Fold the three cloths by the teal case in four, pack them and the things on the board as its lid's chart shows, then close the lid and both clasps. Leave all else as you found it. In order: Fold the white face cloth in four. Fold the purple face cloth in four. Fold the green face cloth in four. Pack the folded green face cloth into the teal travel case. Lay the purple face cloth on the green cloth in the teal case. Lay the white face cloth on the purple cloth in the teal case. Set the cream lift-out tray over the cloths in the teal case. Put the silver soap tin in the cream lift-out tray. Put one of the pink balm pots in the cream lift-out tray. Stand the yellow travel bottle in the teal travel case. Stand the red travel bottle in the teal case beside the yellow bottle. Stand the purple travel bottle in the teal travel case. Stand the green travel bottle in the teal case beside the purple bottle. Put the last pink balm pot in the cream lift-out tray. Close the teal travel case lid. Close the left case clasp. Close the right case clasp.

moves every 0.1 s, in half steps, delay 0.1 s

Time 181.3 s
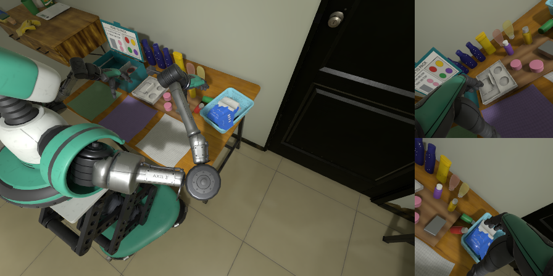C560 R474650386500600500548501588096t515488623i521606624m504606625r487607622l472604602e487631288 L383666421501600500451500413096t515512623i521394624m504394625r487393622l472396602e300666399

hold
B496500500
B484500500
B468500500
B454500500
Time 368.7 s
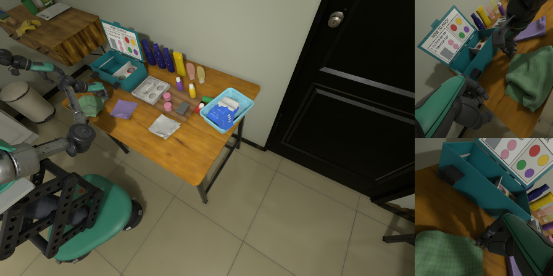C560 R333700441499600499554501584000t513551623i522550626m502548625r487547622l472549609e360659345 L279676452500600500414500449023t515472625i521434626m504435626r488433621l473431609e196588400

R511480489501482498500t502495501i499500499m502503500r500504500l500502500
R513482486501482498500t502493501i499500500l500504500
R516484483500482500500
R519488480500482500500t501502498i499494498m500499500
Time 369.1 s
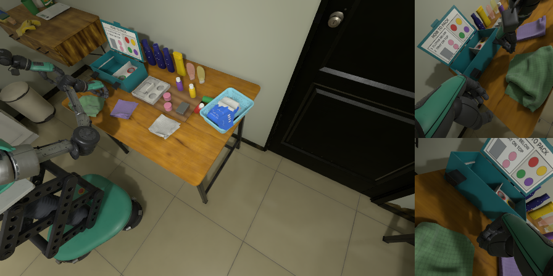C560 R335696438501600500542499591000t514547623i522553627m504550625r487550622l473551609e365659342 L279676452500600500414500449023t515472625i521434626m504435626r488433621l473431609e196588400

R524490480500482500500t501501499i499495498m499500500
R526492479500482500500t501499500i500497499m499501501
R524494480500484500500
R520496483500488500500t501499500
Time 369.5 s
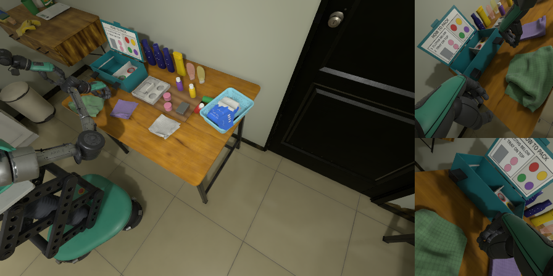C560 R340694434500600501530499595000t514546623i522553626m503549625r487551622l472553609e372659337 L279676452500600500414500449023t515472625i521434626m504435626r488433621l473431609e196588400

R511498489t500498500i500498500
R504498495
hold
Rm500502501
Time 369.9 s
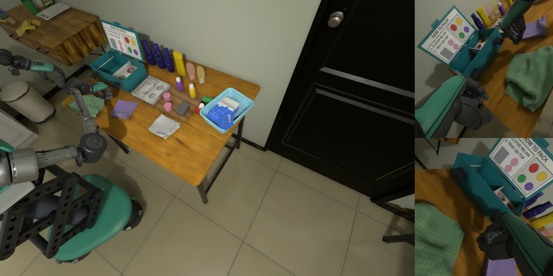C560 R342694432500600501526499597000t514545623i522551626m503549625r487551622l472553609e375660334 L279676452500600500414500449023t515472625i521434626m504435626r488433621l473431609e196588400

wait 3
Ri500501500m500501500
hold
Rt501500499
hold
Rt501502499m500499500
R498500499t501501499i501504501m500500499r500501500l500501500
R490500502499502502500t501495501i502510503m499505500r500506500l499506500
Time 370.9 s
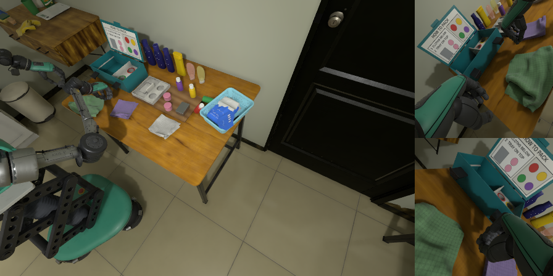C560 R342694432500600501526499596000t513542623i522549625m503551626r487551622l472553609e375660334 L279676452500600500414500449023t515472625i521434626m504435626r488433621l473431609e196588400

R479502504497504501500t501485501i502517502m500513500r500513501l500510500
R469502506497508501500t501480501i501516501m500518501r500517501l500514500
R464502509498510499500i500515499m501512499r500511499e475496524
R463504510498512499500t500492500i499509499m501507499r500507499l501508500e475496524
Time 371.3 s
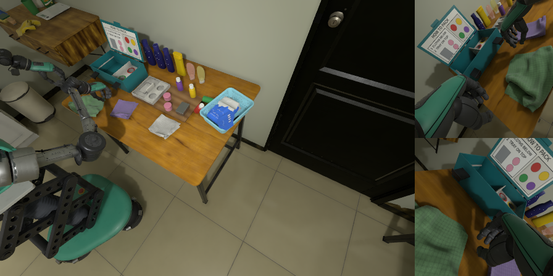C560 R338694433500600499529501596017t513530624i524562627m503563626r487563623l472562610e373660336 L279676452500600500414500449023t515472625i521434626m504435626r488433621l473431609e196588400

R465508511497512501500t501498500i498504499l500505500
R467516510497512501500
R472518510499510502500t501501501
R478526506499508502500
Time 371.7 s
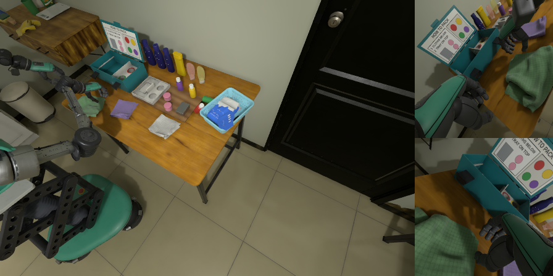C560 R331696435499600498537502593032t514523623i522570626m504570625r487569622l472571610e366660341 L279676452500600500414500449023t515472625i521434626m504435626r488433621l473431609e196588400

R488530503500506500500
R495528502500504500500t501501500i499499499
R497520501i499499500
Rt500501500
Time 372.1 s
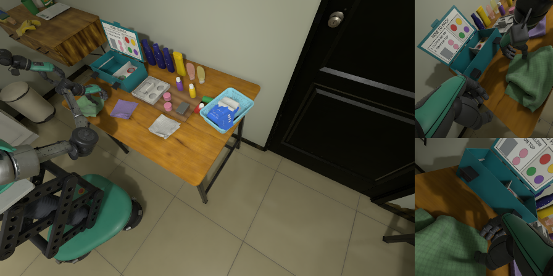C560 R328702436499600497542503591031t515523624i521570626m504570625r487569622l472571609e362661342 L279676452500600500414500449023t515472625i521434626m504435626r488433621l473431609e196588400

hold
hold
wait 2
R500504500i501500499
hold
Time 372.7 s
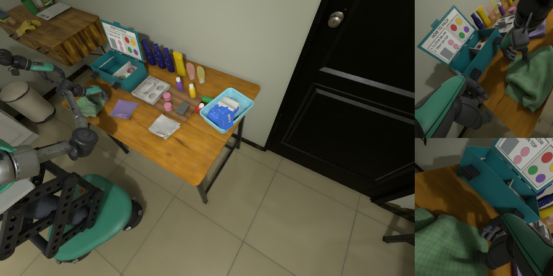C560 R328703436499600497542503591030t515524624i521569626m504570625r487569622l472571610e362661342 L279676452500600500414500449023t515472625i521434626m504435626r488433621l473431609e196588400

hold
R501504498
Rm501500501
Ri500500501
R500504500
hold
Ri499501500
hold
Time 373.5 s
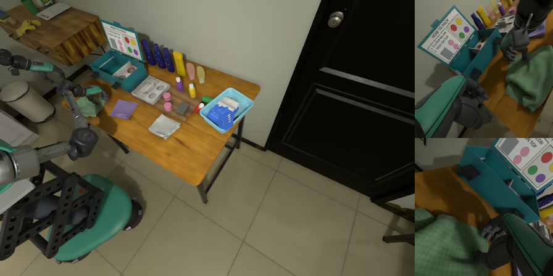C560 R328703437499600498542503591030t515524624i521568625m504569625r487569622l472571609e362662342 L279676452500600500414500449023t515472625i521434626m504435626r488433621l473431609e196588400

Rt500504500i500497500m500496500r500496500l500496500
R499506497500500500500t500505500i500496500m500495500r500495500l500495500
R499506497501500498500t500505500m500495500r500495500l500494500
Rt500505500i500496500m499495500r500495500l501494500
R501506498t500504500i500496500m499495500r500495500l501494500
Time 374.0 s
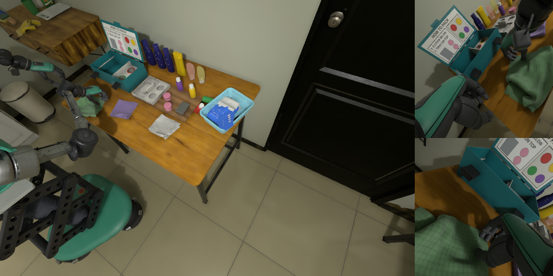C560 R328703437499600499542501591020t515529624i521565625m504564625r487564622l472566610e362662341 L279676452500600500414500449023t515472625i521434626m504435626r488433621l473431609e196588400

Rt500504500i500496500m500495500r500495500l500494500
Rt500504500i500496500m500495500r500495500l500494500
Rt500505500i500496500m500495500r500495500l500494500
R501508498t500505500i500496500m500495500r500495500l500494500
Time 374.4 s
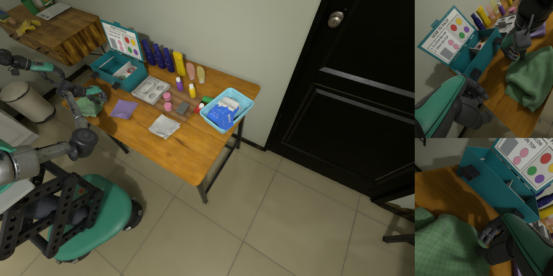C560 R328703437500600499542501591010t515534625i521560625m504558625r487558622l472558610e362662341 L279676452500600501414500449023t515472625i521434626m504435626r488433621l473431609e196588400

Rt500505500i500496500m500495500r500495500l500494500
Rt500505500i500496501m500495500r500495500l500494500
Rt500506500i500496501m500495500r500494500
Rt500507500i500495500m500494500r500494500
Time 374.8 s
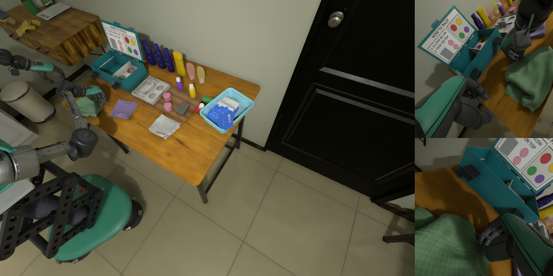C560 R328703437499600499542501591001t515538625i521556626m504552626r487552622l472551610e362662341 L279676452500600501414500449023t515472625i521434626m504435626r488433621l473431609e196588400

R501508498t500508500i500493499
Rt500509499i500496499m500498499
R501508498t502520493i499487496m501493497
Rt504534485i498480492m501490495
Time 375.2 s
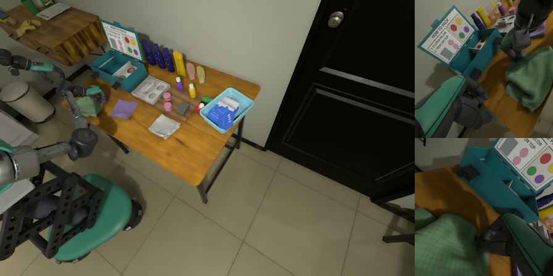C560 R328703437499600499542501591000t515541626i521551626m504549626r487547622l472549610e362662341 L279676452500600500414500449023t515472625i521434626m504435626r488433621l473431609e196588400

R500506500t505540479i498480490m501488494
hold
Rt506536481i497479490
hold
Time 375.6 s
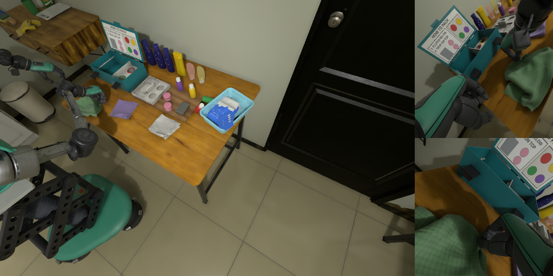C560 R328703437500600498542502591000t515546625i522551626m507548626r487547622l472549610e362662341 L279676452500600501414500449023t515472625i521434626m504435626r488433621l473431609e196588400

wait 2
R501496498
R501486498502498501500
R503474497503496499500t504535481
R506466496503496499500
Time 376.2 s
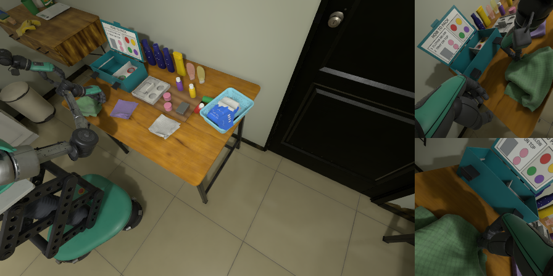C560 R328702436499600499541502591000t516547625i522551626m507547626r487547622l472549610e363662341 L279676452500600500414500449023t515472625i521434626m504435626r488433621l473431609e196588400

R511468494503494499500m498490494
R514474493500490500500
R519480491500488500500
R527482488500488500500t501496501i499500500m500503500r500504500l500504500
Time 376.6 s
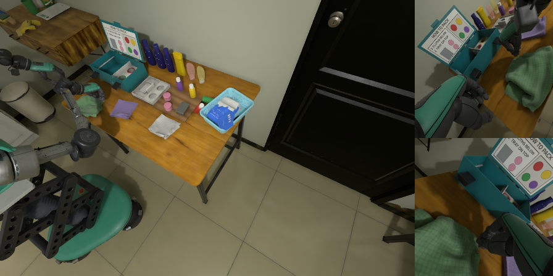C560 R330696435500600500537500593000t514548624i522551626m504547626r487547622l472549610e366661340 L279676452500600500414500449023t515472625i521434626m504435626r488433621l473431609e196588400

R533486484500488500500
R536488483500490500500t501496500m500503500
R532494485500492500500
R524496489500492500500t501501499i499497499m500501500
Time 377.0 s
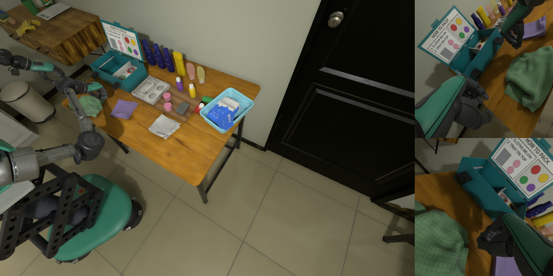C560 R336693432500600500529500596000t515544625i522553626m504549625r487550622l472553610e372660336 L279676452500600500414500449023t515472625i521434626m504435626r488433621l473431609e196588400

R514498493t501503499i499496499
Rt501501499i500498499m500501500
hold
Rt500501499
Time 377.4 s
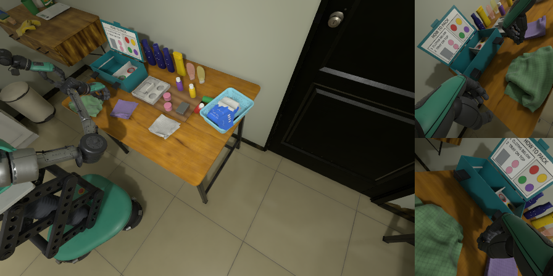C560 R340693431500600500525500597000t514544624i521552626m504550625r487551622l472553610e375660333 L279676452500600500414500449023t515472625i521434626m504435626r488433621l473431609e196588400

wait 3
Rm500499500
hold
hold
Rt501503499i501502501
Rt501502499
hold
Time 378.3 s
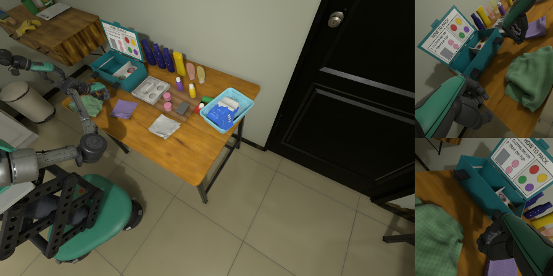C560 R340693431500600500526500597000t513542624i522550626m504550625r487551622l472553610e375660334 L279676452500600500414500449023t515472625i521434626m504435626r488433621l473431609e196588400

Rt501503499
Rt501504499i500499499
Ri499499499
Rt500503499
Ri500501500
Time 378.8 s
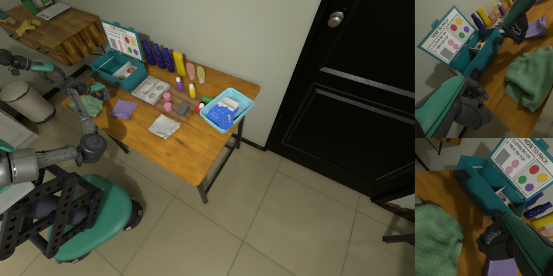C560 R340693431500600500526500597000t513541624i521549625m504550625r487551622l472553610e375660334 L279676452500600500414500449023t515472625i521434626m504435626r488433621l473431609e196588400

Rt501503499
hold
Ri500502500
hold
hold
hold
hold
hold
hold
hold
Rt500503499
hold
hold
Ri501503501
hold
Ri501502500
hold
hold
Ri500502500
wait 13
R497500501500496500500t500500499i501506502m500501500r500502500l500501500
R493500501500490500500t500491500i501513502m500510501r500508500l498509501
R488500503500484500500t500479501i502522502m500516501r500520501l499516501
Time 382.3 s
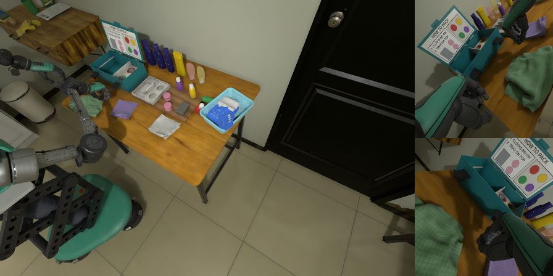C560 R339693431500600500525500597000t513541624i522550626m504550625r487551622l472553610e375660334 L279676452500600500414500449023t515472625i521434626m504435626r488433621l473431609e196588400

R485500505497480501500t500476501i500519500m500518500r500523500l501521500
R485500505497480501500t501483500i499517498m500512499r500515499
R484500506500478500500t501493499m500511499r500508499l501509498e507490505
R484500506500478500500t501498500i499505499
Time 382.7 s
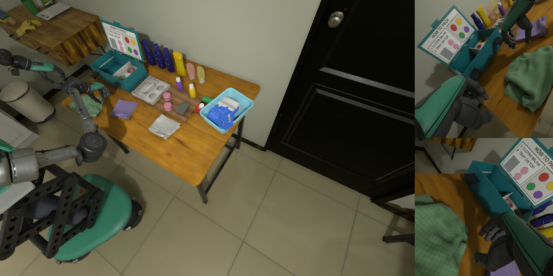C560 R337693432500600499512501599037t513519624i523572627m504569626r487573622l472574610e375659334 L279676452500600500414500449023t515472625i521434626m504435626r488433621l473431609e196588400

R485500505500478500500t501500500i499501499m500504500r500501500
R485502505500478500500
R484502506500478500500i500499500
R484502506499480502500t501501500i500499500
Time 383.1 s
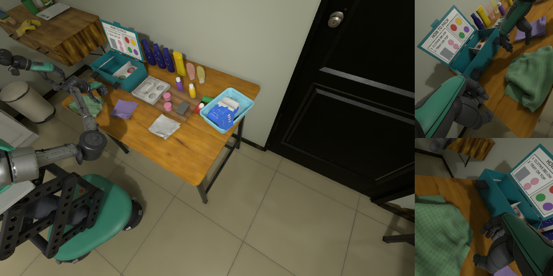C560 R333694433500600499496501600044t514517624i521576625m504575625r487576621l472577609e376658336 L279676452500600500414500449023t515472625i521434626m504435626r488433621l473431609e196588400

R483502504499480502500
R483504504500478500500
R482506506500478500500
R482512507500478500500
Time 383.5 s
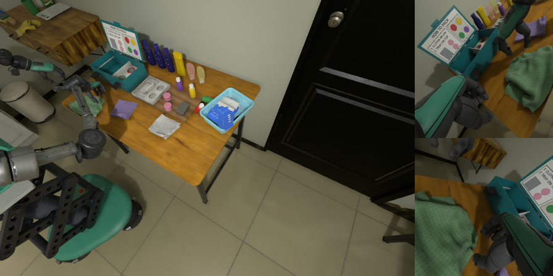C560 R330694434500600498481502598043t515518624i521576625m504575625r487576621l472577609e375657337 L279676452500600500414500449023t515472625i521434626m504435626r488433621l473431609e196588400

R483518508500478500500
R487524505500480500500
R490528502500482500500
R496530500
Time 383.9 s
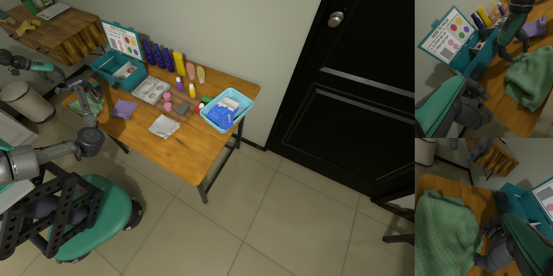C560 R327698436500600498466502594042t515518624i521575625m504575625r487576621l472577609e373657339 L279676452500600500414500449023t515472625i521434626m504435626r488433621l473431609e196588400

R498526499
R500516500
hold
hold
